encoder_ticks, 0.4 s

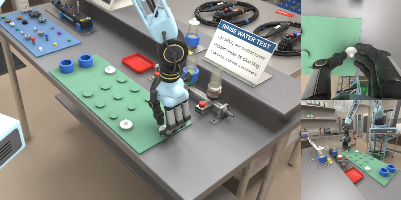R joints 14 45 -21 114 34 27 55, 566 -306 893, 0 0 -100, -42 -91 0, 21, tips 0 -23 175, 30 22 178, 0 22 178, -30 21 178. Torso joints 596. Camera -231 -595 1626, 73 32 -60, 42 -91 4
2206,2556,1806,3348,2433,2356,2670,21,0,-23,175,30,22,178,0,22,178,-30,21,178,596

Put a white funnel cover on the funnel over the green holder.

2209,2559,1809,3347,2435,2353,2668,11,0,-17,175,30,15,178,0,16,178,-30,15,178,596
